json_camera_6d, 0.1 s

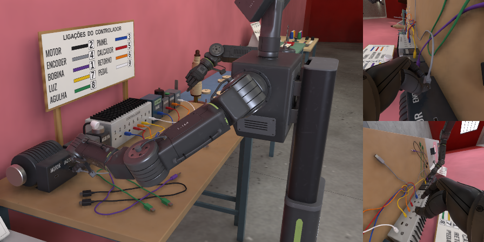R 37 -144 1721, -57 70 43, -30 31 -90, 14, tips 12 21 104, 13 58 105, 6 36 62, -8 34 55, -18 33 50. L -361 164 1338, -61 59 52, -41 33 -85, 4, tips 12 -28 104, 14 -50 105, 6 -38 53, -8 -36 47, -19 -35 42. Base. Camera 652, 2 -94 -33
{"right": {"position": [0.037, -0.144, 1.721], "rotation": [0.763, 0.645, -0.037, -0.305, 0.309, -0.901], "gripper": 0.014, "thumb": [0.012, 0.021, 0.104], "index": [0.013, 0.058, 0.105], "middle": [0.006, 0.036, 0.062], "ring": [-0.008, 0.034, 0.055], "little": [-0.018, 0.033, 0.050]}, "left": {"position": [-0.361, 0.164, 1.338], "rotation": [0.677, 0.735, -0.045, -0.410, 0.326, -0.851], "gripper": 0.004, "thumb": [0.012, -0.028, 0.104], "index": [0.014, -0.050, 0.105], "middle": [0.006, -0.038, 0.053], "ring": [-0.008, -0.036, 0.047], "little": [-0.019, -0.035, 0.042]}, "base": [0.000, 0.000, 0.000]}

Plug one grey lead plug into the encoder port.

{"right": {"position": [0.037, -0.144, 1.721], "rotation": [0.763, 0.645, -0.037, -0.305, 0.309, -0.901], "gripper": 0.014, "thumb": [0.013, 0.021, 0.104], "index": [0.012, 0.057, 0.105], "middle": [0.006, 0.036, 0.062], "ring": [-0.008, 0.033, 0.055], "little": [-0.018, 0.033, 0.049]}, "left": {"position": [-0.361, 0.164, 1.338], "rotation": [0.677, 0.735, -0.045, -0.410, 0.326, -0.851], "gripper": 0.000, "thumb": [0.013, -0.040, 0.100], "index": [0.015, -0.038, 0.101], "middle": [0.006, -0.038, 0.052], "ring": [-0.009, -0.036, 0.047], "little": [-0.018, -0.035, 0.043]}, "base": [0.000, 0.000, 0.000]}
